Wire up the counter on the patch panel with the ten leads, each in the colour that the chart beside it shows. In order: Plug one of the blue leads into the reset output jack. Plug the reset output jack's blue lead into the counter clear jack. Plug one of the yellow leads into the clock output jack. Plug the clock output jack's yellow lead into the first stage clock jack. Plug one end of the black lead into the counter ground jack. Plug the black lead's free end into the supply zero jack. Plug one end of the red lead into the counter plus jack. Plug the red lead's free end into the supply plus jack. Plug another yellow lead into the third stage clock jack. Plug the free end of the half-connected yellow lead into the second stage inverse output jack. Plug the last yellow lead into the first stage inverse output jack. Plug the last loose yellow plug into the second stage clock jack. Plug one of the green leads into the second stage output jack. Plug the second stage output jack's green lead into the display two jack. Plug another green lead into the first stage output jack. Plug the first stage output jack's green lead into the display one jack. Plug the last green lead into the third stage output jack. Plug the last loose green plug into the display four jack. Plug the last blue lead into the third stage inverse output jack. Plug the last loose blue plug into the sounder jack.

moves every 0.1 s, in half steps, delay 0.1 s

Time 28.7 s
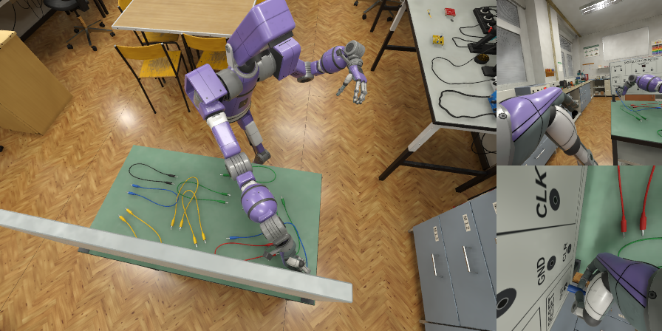C560 R542725269576515436482598500000t517535606i518556609m506546562r490543556e483704367 L606699451463575445463542583096t515512623i521394624m504394625r487393622e572725526

R493500480498502499500t504523485i505478482
Ri506477482
Rt505523485
hold
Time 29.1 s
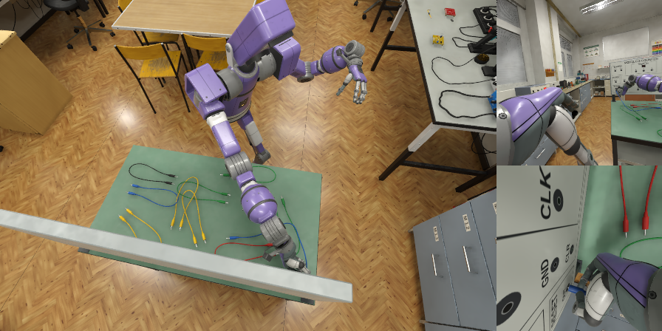C560 R542725267576514436482598500000t516536606i518556609m506546562r490543556e483702366 L606699451463575445463543583096t515512623i521394624m504394625r487393622e572725526

R495500489t503518489i504482487
R498500496500500500500t501507497i501493496
R500500503502498501500t500499500i500501500
Rt500498500
R502502501t500497500i500502500
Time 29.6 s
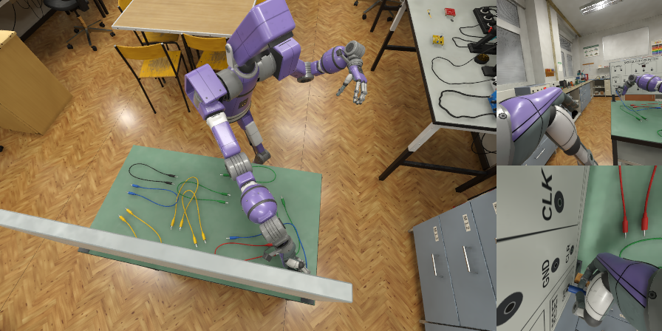C560 R542725268576515436482598501001t516535606i518557609m506546562r490543556e483703366 L606699450463575445463542583096t515512623i521394624m504394625r487393622e572725526

R504502505t500497501i500502500
R505500511t500495500i499506499m500499502r500499502
R504500515m500498506r500499505
R504500515t501498500m500498507r500497506
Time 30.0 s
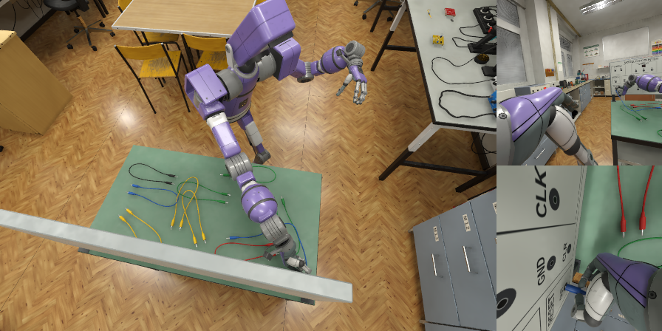C560 R543725269576515437482598501008t516530606i518561609m506545563r490542557e483704367 L606699450463575445463542583096t515512623i521394624m504394625r487393622e572725526

R506502512t501501500m500498508r500498506
R507502508t501502500m500500506r500499505
R505502504i500499500m500500504r500500504
hold
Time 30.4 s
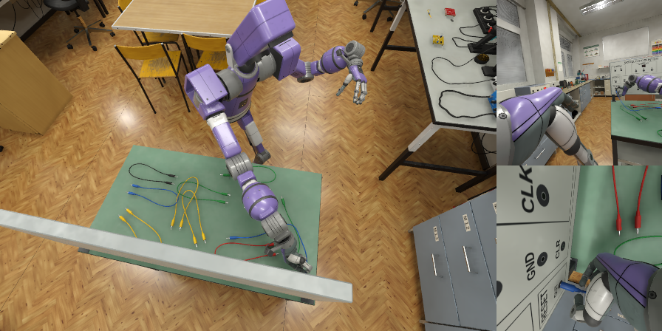C560 R544725271576515437481598501008t517530606i518563608m506543572r490540564e483707369 L606699450463575445463542583096t515512623i521394624m504394625r487393622e572725526

Rt500502500i500497499m500500502
Rt501504500i501494499
Ri501495500
Rt500503500i500495500
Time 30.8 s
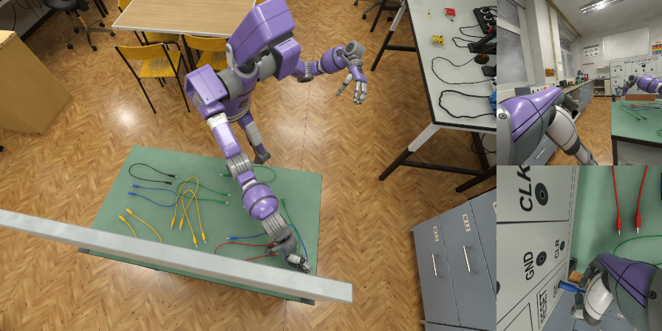C560 R544725271576515437482598501002t518534606i518558608m506543574r490540566e483707369 L606699450463575445463542583096t515512623i521394624m504394625r487393622e572725526

Rt500502500i501495500
Rt500502500i501495500
Rt500503500i501495500
Rt500498500i499500500
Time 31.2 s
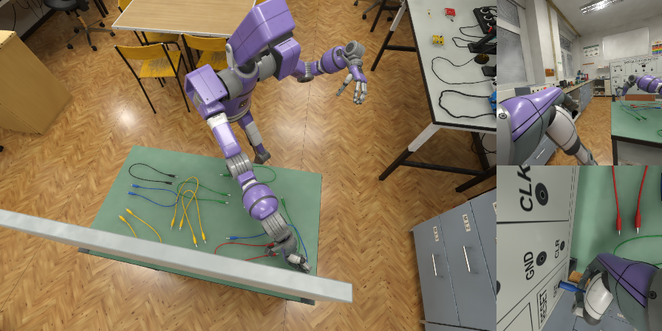C560 R544725271576515437482598501000t518535606i519554608m506543574r490540566e483707369 L606699450463575445463542583096t515512623i521394624m504394625r487393622e572725526

Rt501506497i501494496m500500498r500500499
Rt501512493i502488492m500500497r500500497
Rt502517490i504484489m500500497
R499500494i503485490m500500497r500500497
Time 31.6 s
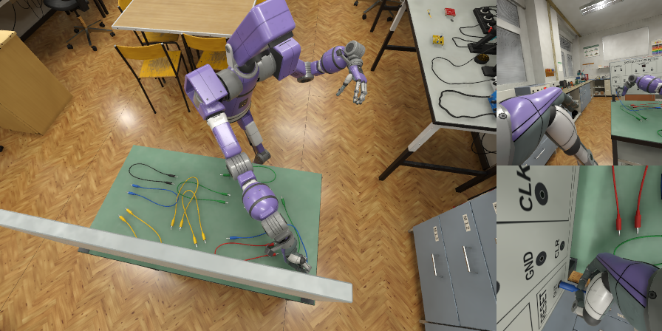C560 R544725271576515437482598501000t518537605i520552607m507543572r490540563e483707369 L606699450463575445463542583096t515512623i521394624m504394625r487393622e572725526

R498500489t502516491m500500497r500500497
R496500485m500500497
R494500481m500500497r500501497
R492500477m500500497r500501497
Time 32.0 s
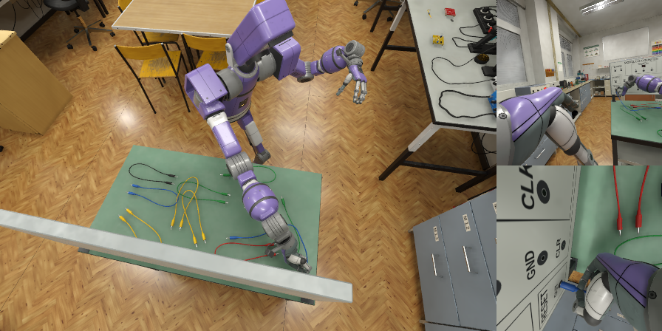C560 R544725271576515437482598501000t517537605i519552607m507543569r490540561e483706368 L606699451463575445463543583096t515512623i521394624m504394625r487393622e572725526

R492500474
R492500477m500500497r500501497
R492500477
hold
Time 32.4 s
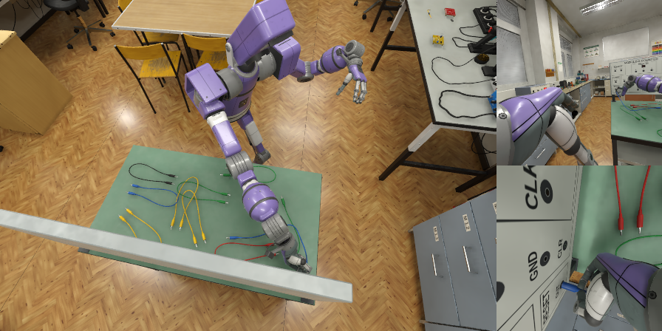C560 R544725270576515437482598502000t515537604i519552606m507543565r490542557e483704367 L606699451463575445463543583096t515512623i521394624m504394625r487393622e572725526

Rm500501498r500501499
R491500478498500499500
R489498477
R488498476
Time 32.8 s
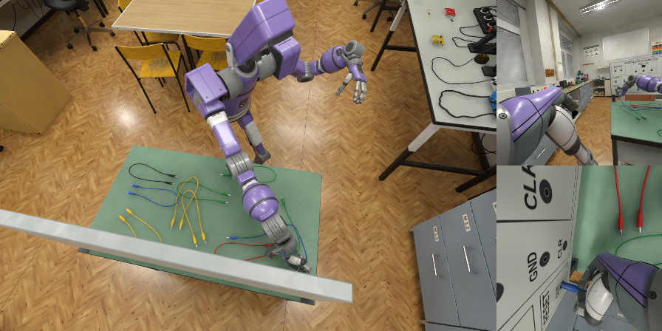C560 R544725270576515437482598502000t515537604i519552606m507544563r490543556e483704367 L606699451463575445463543583096t515512623i521394624m504394625r487393622e572725526

R487500473
R489502475
R490500473
R490496473
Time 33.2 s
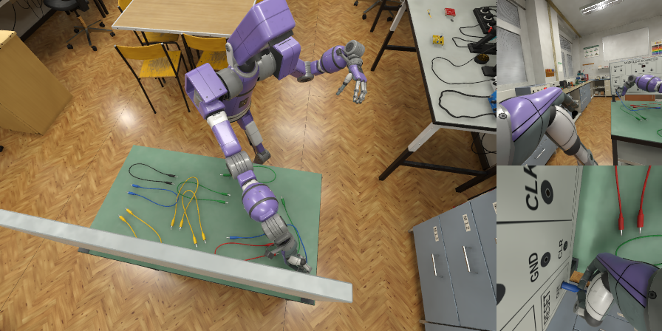C560 R544725270576515437482598502000t515537604i519552606m507544563r490543556e483703367 L606699451463575445463543583096t515512623i521394624m504394625r487393622e572725526

R489498472
R489500472
hold
R489500472
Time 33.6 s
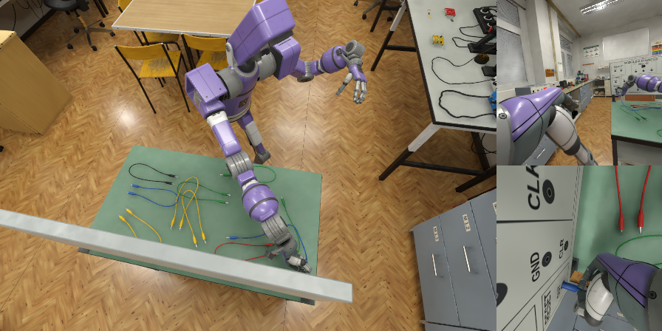C560 R544725270576515437482598502000t515537604i519552606m507544563r490543556e483703367 L606699452463575445463543583096t515512623i521394624m504394625r487393622e572725526

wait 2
Lm500501500
Li498500500m500515500r500508501
Li496500500m500547485r500538496
Li495500500m501555465r502563471
Lm502543453r502555450
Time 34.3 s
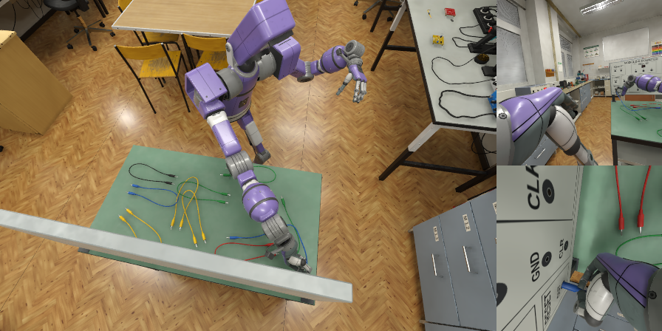C560 R544725270576515437482598502000t515537604i519552606m507544563r490543556e483703367 L606699452463575445463543583087t515512623i518395624m504426619r487417621e572725526

Li498500500m502519463r503529453
Lr501506471
Lr500500490
Lr500499495
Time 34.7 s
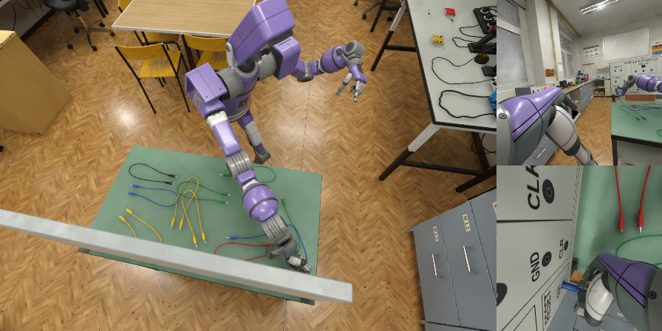C560 R544725270576515437482598502000t515537604i519552606m507544563r490543556e483703367 L606699452463575445463543583072t515512623i516395624m506456575r490460569e572725526

R493500480t504513494i503488493r500500501 L499502487t500495501i499505501
R498500493498502499500t503505499i501497498m500501503r500499504 L495506479502498501500t500489501i499511501
R502500501t502496502i499508501m500499509r501497507 L491514461503496502500t500488501i500511501
Rt502492504i498512502r500499506 L488522442505492504500t500489499i500512496
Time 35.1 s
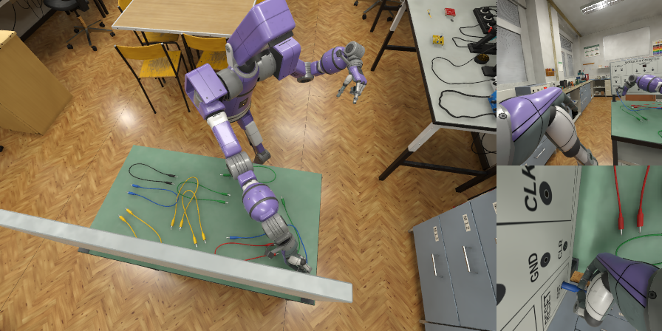C560 R544725270575514436483598502000t516537604i519553606m507545564r490542558e483704368 L605700449463575445462542582060t515505624i515403625m506457575r490460566e572725526

Rt502491504i498512501m499500506r500499506 L486528418506486505500t500490494i500513488
Rt501493502i499507501m499499503r500500504 L482536400508482506500t500488487i501514483
R497498508t500498499i500502500m500500502 L478540387510478510500t500488484i501511487e520504465
R493498520t500501499m500500502 L476540381513474512500t501490487i502510493e526504447
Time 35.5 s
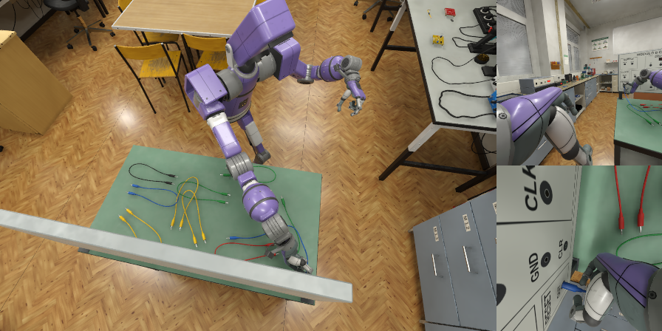C560 R544725270575514436483598501011t518528608i518565608m506543573r490540565e484705368 L602707430465577446452535580036t516490616i516421611m506457575r490460566e574726523

R484498538i500499500 L477542376513470512500t501489493i501510498e529508427
R475492561500498500500e474570535 L477540376513468512500t501490498i501511500e523514408
R456490580497490500500e456582542 L475542375515468513500t501489499i500505500e512522385
R434478586492478501500e438580541 L475540375513468512500t501493500i500502500e499522370
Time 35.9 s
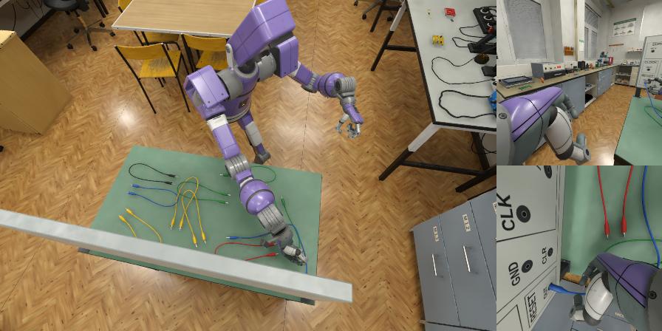C560 R538723283577514438482598500010t518529607i518565608m506543574r490541566e478720375 L598717401469579448431519570015t517475607i517434608m506457574r490460566e580729502

R419476587483464503500e420572538 L477542376513470512500t500501499i501503498m500500499e485520368
R411472588472452504500e401562537 L476542373515472511500t499504500i500502500m500499500
R414470581464446506500e394546534 L476542373513474509500t500500501
R425474564458446506500 L476540383511476508500t501497501
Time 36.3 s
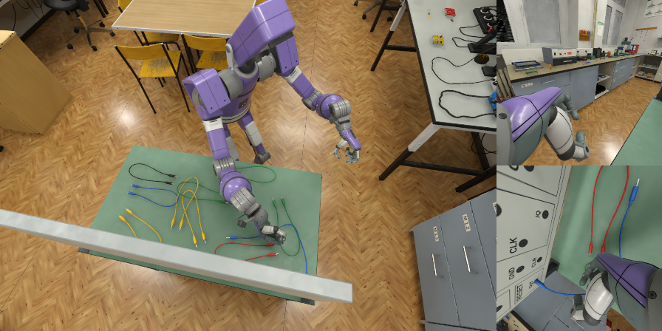C560 R522718299590508458482597481010t518530607i518565608m506543574r490541566e464731381 L594725378472582450419507557015t517475606i518435607m506456574r490460566e578731481

R434476556452448507500 L480534399510482507500t501496500
R441480546447450508500 L486526425505488504500t500497498i501505498m500500499
R448480541446454510500 L492516454502494501500t501492496i502510496m500500497r500500497
R450480538446458510500 L497506480t500499499i500502499m500501500r500501500
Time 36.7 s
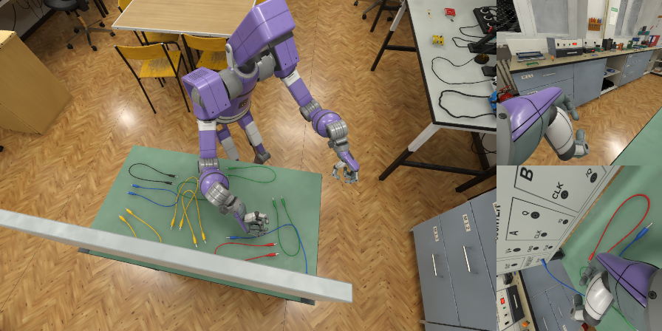C560 R509714311599505490491582444010t518530607i518565608m506543574r490541566e445736387 L590731359474583451412501548009t517471606i518437607m506456574r490460566e572730461

R454480536443460510500 L499502494500498500500t500501501i499496501r500500501
R458480534442460512500 Lm500500502
R459480532443462513500
R459480532442464515500 Li500499501
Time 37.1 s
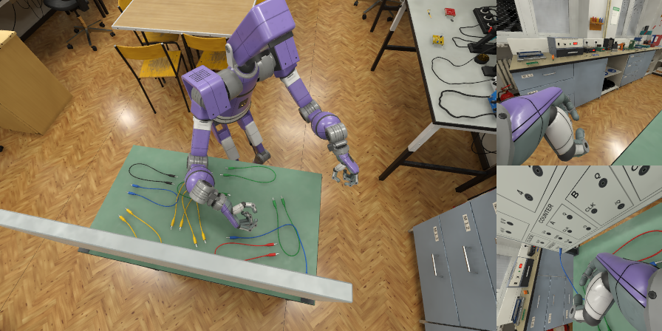C560 R500710320598514516506552415010t518530607i518565608m506543574r490541566e432736391 L590732357474583451412500547009t518470606i518436607m506457574r490460566e571729458

R461482533442466515500
R461480536441466516500e471494509
R463480537441466516500
R462480539443466517500
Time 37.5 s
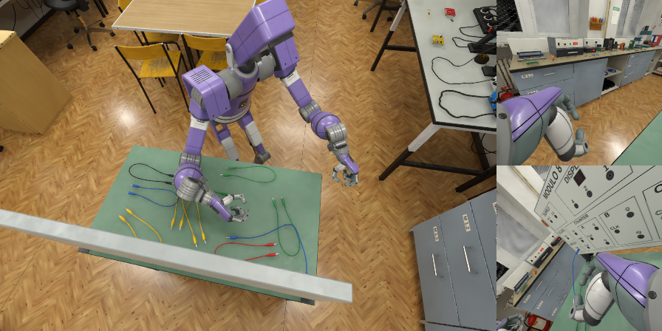C560 R490706328589535529526513404010t518530607i518565608m506543574r490541566e423734393 L590732357474583451412500547010t518471606i518435608m506456574r490460566e571730458

R458478541443466517500
R458480544444466516500
R456478547443466517500
R451476553443466517500
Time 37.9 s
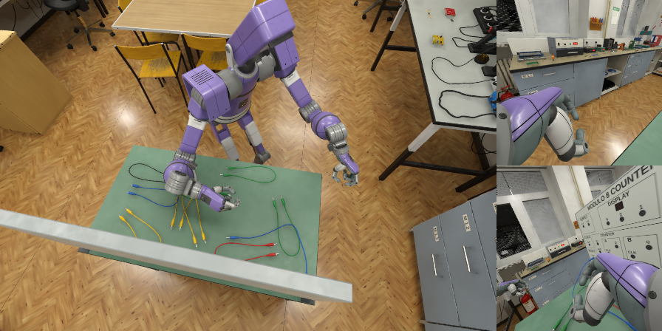C560 R481702337576558529549478416010t518530607i518565608m506543574r490541566e417732395 L590732357474583451412501547010t518471606i518435608m506456574r490460566e571730458

R451476553449468515500
R455480548458474514500
R468486534473482510500e493496502
R485492517
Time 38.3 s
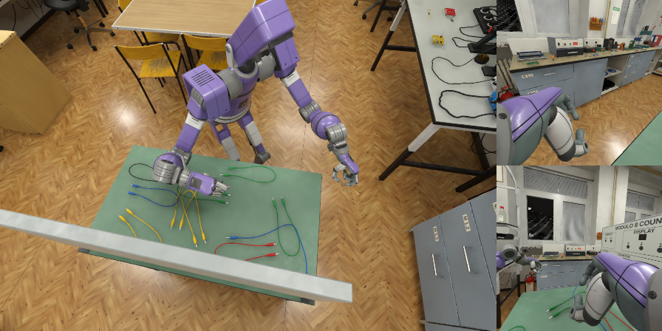C560 R470698347564574520567458439010t518530607i518565608m506543574r490541566e412730397 L590732357474583451412501547010t518471606i518435608m506456574r490460566e571730458

hold
hold
hold
B500501498
B501503492
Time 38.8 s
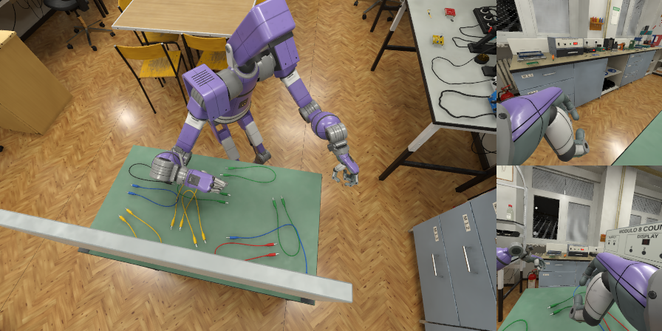C560 R469698348563575520569457442010t518530607i518565608m506543574r490541566e412730397 L590732357474583451412500547010t518471606i518435608m506456574r490460566e571730458

B502507482
L502500501 B504511473
R502500501 B505515464
B507518455
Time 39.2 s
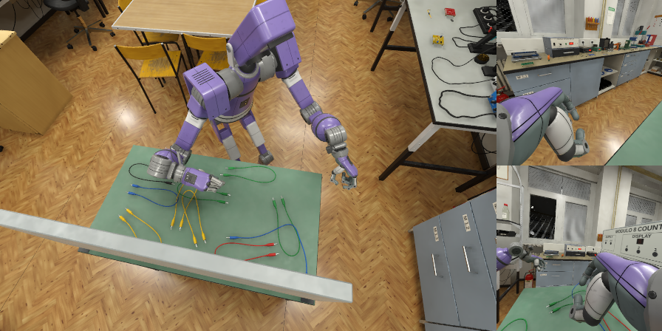C560 R466698349564575517566457439010t518530607i518565608m506543574r490541566e411730401 L587732353472583452414501551010t518471606i518435608m506456574r490460566e573730455

B508522447
B509524440
B510527433
B511529428
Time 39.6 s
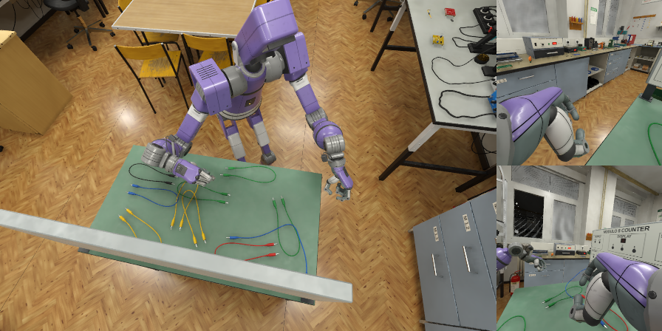C560 R456698355566575507556457429010t518530607i518565608m506543574r490541566e410730415 L577732341465583457423501564010t518471606i518435608m506456574r490460566e578729444

B512530424
B513531422
B513532419
B513533417
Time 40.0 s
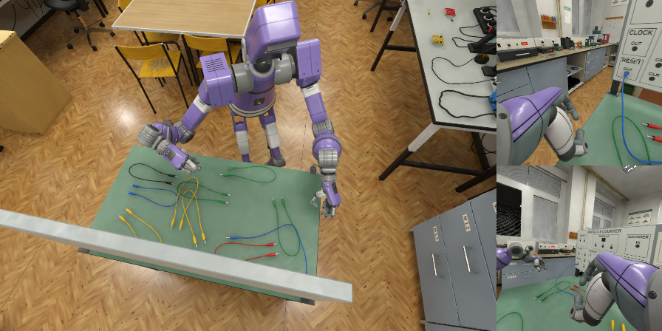C560 R444698367566575492539457419010t518530607i518565608m506543574r490541566e412730435 L559732326456583466439501579010t518471606i518435608m506456574r490460566e582729426

B513533417
B513533418
B513532420
B512530425
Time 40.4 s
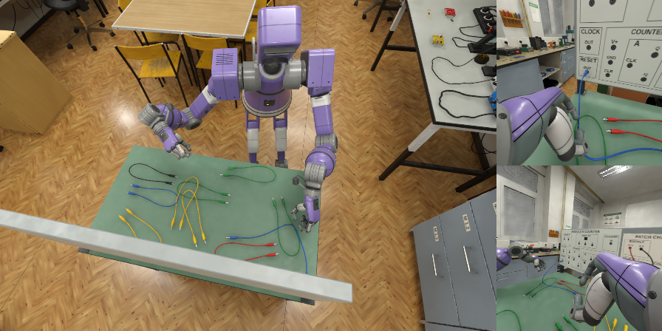C560 R434698383562575476518457411010t518530607i518565608m506543574r490541566e420730456 L535732315449583478461501592010t518471606i518435608m506456574r490460566e583729406

B512529427
B511527433
B509524439
B508521447
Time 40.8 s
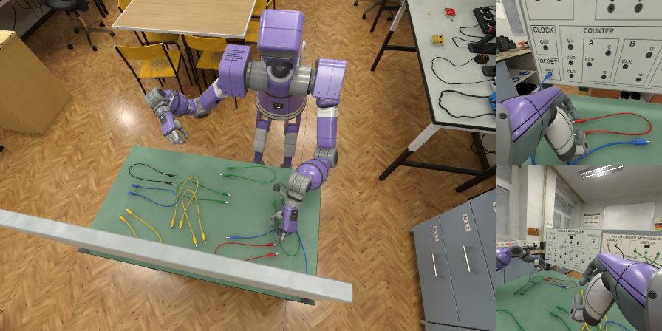C560 R429698397555575463498457410010t518530607i518565608m506543574r490541566e430730473 L513732309445583489481500598010t518471606i518435608m506456574r490460566e579729388

B507518454
B505515464
B504512471
B502508480
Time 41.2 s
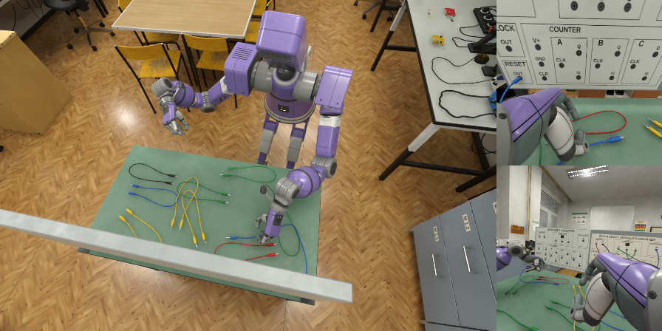C560 R427698407550575456486457411010t518530607i518565608m506543574r490541566e439730482 L498732309445583497495500600010t518471606i518435608m506456574r490460566e574729378

B501504490
hold
hold
hold
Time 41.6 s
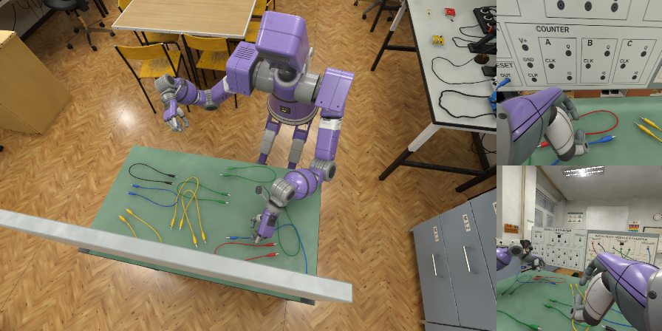C560 R426698410548575454482457411010t518530607i518565608m506543574r490541566e441730484 L494732309444583499499501600010t518471606i518435608m506456574r490460566e573729375

hold
L478512499497500499500e490496498
L453526499497500497500e484488490
L438536500493500494500e477486489
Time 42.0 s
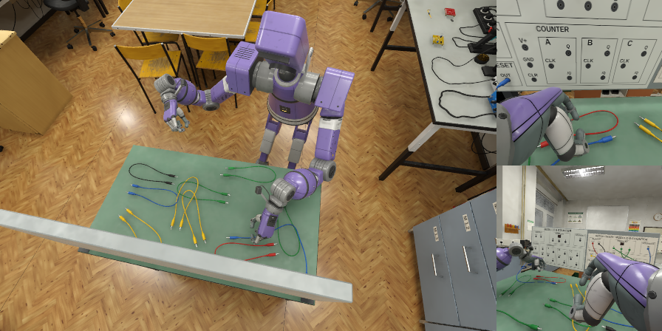C560 R426698410548575454483457411010t518530607i518565608m506543574r490541566e441730484 L492733309445583498499501600010t518471606i518435608m506456574r490460566e572729375

L438544500492500493500e476484487
L444550502490500493500e481482487
L456552500491498495500e483488492
L471548500494498496500
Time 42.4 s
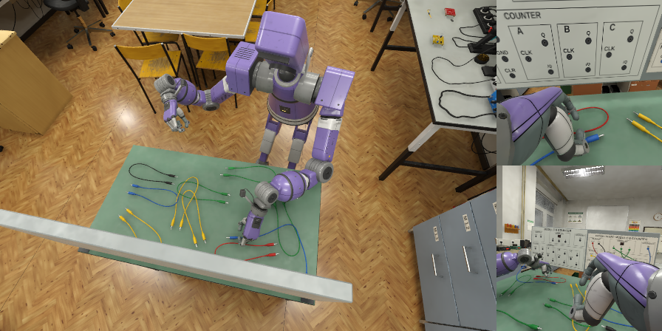C560 R426698410548575454482457411010t518530607i518565608m506543574r490541566e441730484 L479742309449586494499506600010t518471606i518435608m506456574r490460566e567726372

L482540499496500495500
L492532502
L496524502
L500520500
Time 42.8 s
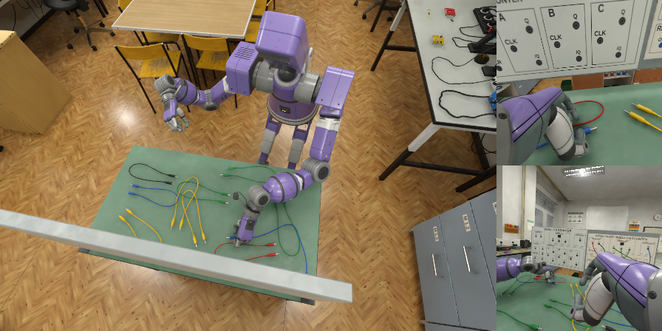C560 R426698410548575454482457411010t518530607i518565608m506543574r490541566e441730484 L475751308452587491499510599010t518471606i518435608m506456574r490460566e564726373

L500516500
L500514500
L500510500
hold
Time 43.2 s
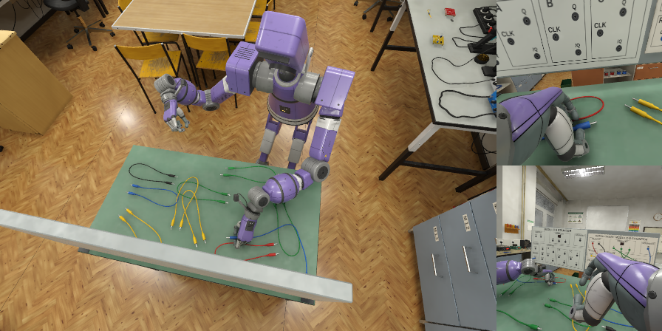C560 R426698410548575454482457411010t518530607i518565608m506543574r490541566e441730484 L475755308452587491499510599010t518471606i518435608m506456574r490460566e564727374

L500502500
Lt500497500i500503500
Lt500495500i500505500
Li500505500
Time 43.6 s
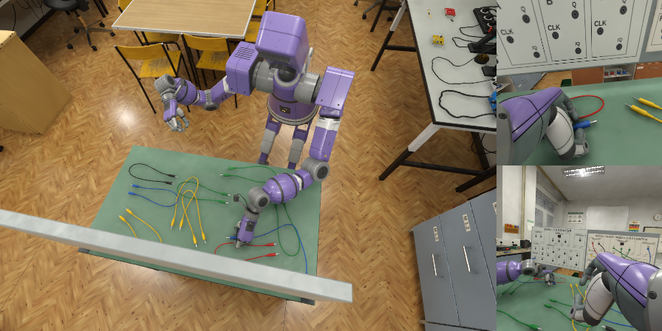C560 R426698410548575454482457411010t518530607i518565608m506543574r490541566e441730484 L475755308451587491499510599008t518469606i518437608m506456574r490460566e564727374

Li501505500
Li501505500
Lt500499500i501505500
Lt500498500i500505500
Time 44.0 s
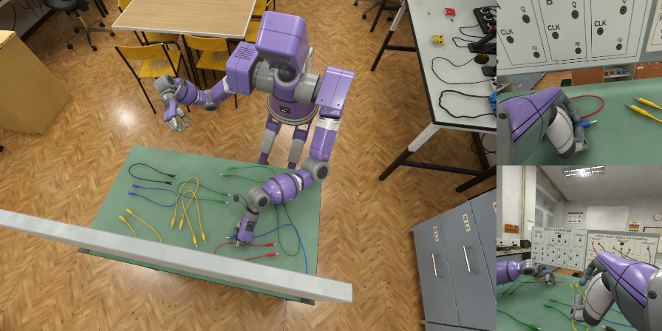C560 R426698410548575454482457411010t518530607i518565608m506543574r490541566e441730484 L475755308451587491499510599001t518466606i519443608m506456574r490460566e564727374

Lt500499499i500503498
Lt501493495i501508494m500500497r500500497
Lt502487492i503512491
Lt502485491i503513491m500500497r500500497
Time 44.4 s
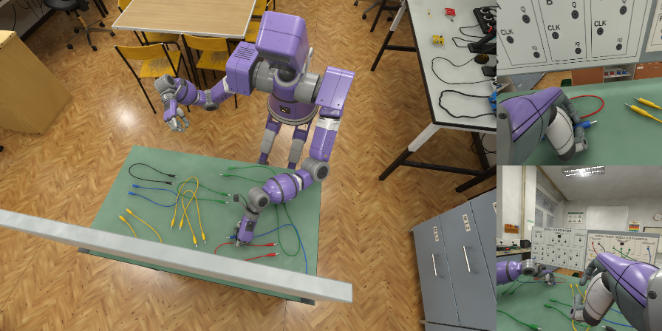C560 R426698410548575454482457411010t518530607i518565608m506543574r490541566e441730484 L475755308451587491499510599001t518466606i519444608m506456573r490459565e564727374

Lt501484491i503515491m500500497r500500497
L500502500m500500497r500500497
L500504500m500500497
L500504500i503515490m500500497r500499497
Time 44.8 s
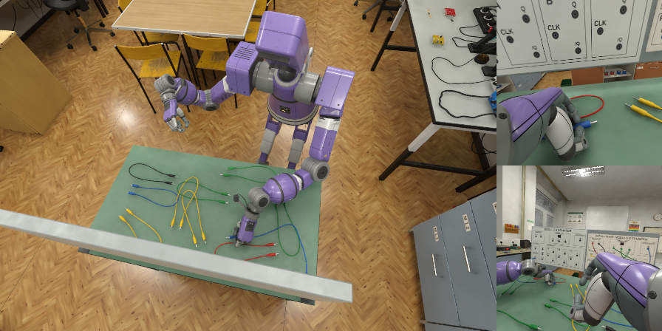C560 R426698410548575454482457411010t518530607i518565608m506543574r490541566e441730484 L475755308451587491499510599001t518466606i519444609m506456569r490459561e564727374

L500506500
Lm500500497r500499497
L500496500
L500490500m500500497r500499498
